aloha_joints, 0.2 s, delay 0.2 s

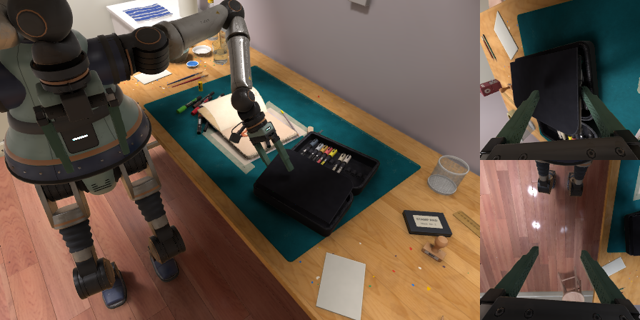R joints 129 3 -99 69 -51 98 -114, 410 22 1141, 0 0 -100, 0 100 0, 80. L joints 72 110 -108 131 27 -41 158, 329 482 825, 57 23 -79, -78 -16 -61, 79. Torso joints 307. Camera 883 25 1510, -64 37 -68, 50 87 0
[1.257, 1.915, -1.883, 2.281, 0.463, -0.719, 2.763, 0.99, 2.254, 0.051, -1.730, 1.207, -0.892, 1.711, -1.994, 1.00, 0.307]

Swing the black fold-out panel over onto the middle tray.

[1.237, 1.925, -1.832, 2.276, 0.617, -0.738, 2.726, 0.98, 2.254, 0.052, -1.730, 1.208, -0.892, 1.710, -1.993, 1.00, 0.307]
